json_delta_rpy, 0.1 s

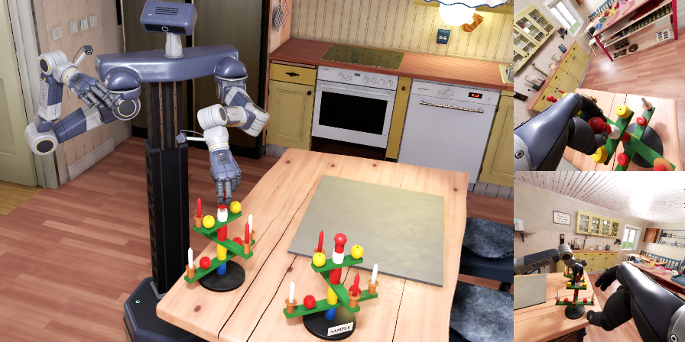R 338 -304 473, 35 58 -74, 91 0 42, 46, tips 15 16 125, 23 77 126, 6 78 126, -10 40 66, -21 39 59. L 676 -82 281, 4 3 -100, -99 10 -4, 16, tips 14 -32 123, 23 -62 124, 6 -64 124, -10 -43 56, -22 -41 51. Base. Camera 1888 -604 1063, -79 41 -46, 44 90 4

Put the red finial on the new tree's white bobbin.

{"left": {"position": {"x": 0.2, "y": 0.3, "z": -2.7}, "grip": 0.02}}
